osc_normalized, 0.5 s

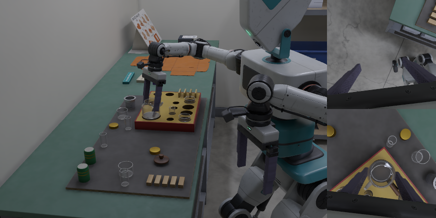R 443 -393 103, 17 5 -98, 26 -97 0, 81. L 366 369 189, 0 0 -100, 0 -100 0, 128. Base. Camera 863 1138 802, -27 -87 -41, -95 31 -3

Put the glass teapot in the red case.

[0.002, 0.001, -0.213, 0.000, 0.000, 0.000, -0.22, 0.000, 0.000, 0.000, 0.000, 0.000, 0.000, -1.00, 0.000, 0.000, 0.000]
